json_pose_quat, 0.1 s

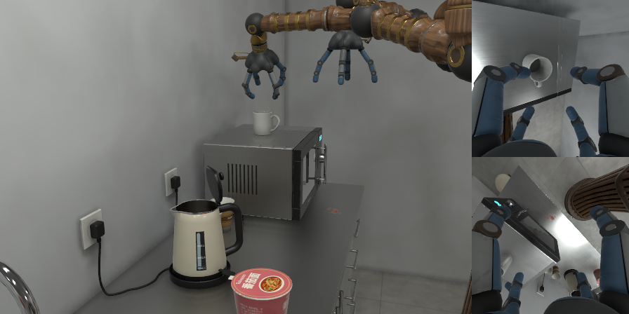R 451 -335 529, 0 0 -100, 0 100 0, 195, tips 0 -110 179, 109 0 179, 0 109 179, -109 0 179. L 764 -345 486, 0 -49 -87, 71 -62 35, 113, tips 0 66 178, 66 0 178, 0 -66 178, -66 0 178. Camera 259 1452 644, 33 -92 -23, -94 -33 -2
{"right": {"position": [0.451, -0.335, 0.529], "rotation": [0.001, 0.000, -1.000, -0.001], "gripper": 0.195, "thumb": [0.000, -0.110, 0.179], "index": [0.109, 0.000, 0.179], "middle": [0.000, 0.109, 0.179], "ring": [-0.109, 0.000, 0.179]}, "left": {"position": [0.764, -0.345, 0.486], "rotation": [0.233, 0.894, 0.371, -0.095], "gripper": 0.113, "thumb": [0.000, 0.066, 0.178], "index": [0.066, 0.000, 0.178], "middle": [0.000, -0.066, 0.178], "ring": [-0.066, 0.000, 0.178]}}

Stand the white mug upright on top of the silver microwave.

{"right": {"position": [0.451, -0.336, 0.529], "rotation": [0.000, 0.000, -1.000, 0.000]}, "left": {"position": [0.735, -0.322, 0.500], "rotation": [0.228, 0.895, 0.371, -0.096], "thumb": [0.000, 0.067, 0.178], "ring": [-0.067, 0.000, 0.178]}}
